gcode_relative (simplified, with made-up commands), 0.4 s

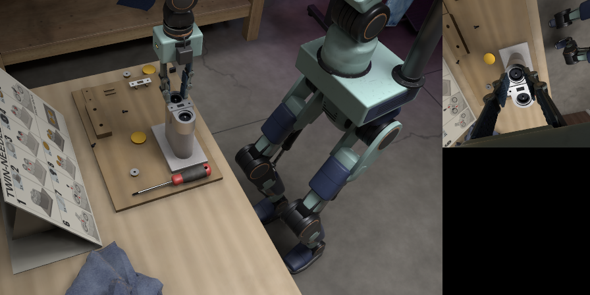R 498 -96 984, 0 0 -100, -99 15 0, 35. Camera 959 657 1851, -41 -49 -77, -83 55 9

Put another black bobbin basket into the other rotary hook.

G91 G1 X17.8 Y5.7 Z15.0 A0.3 B0.2 C0.0 S32.7
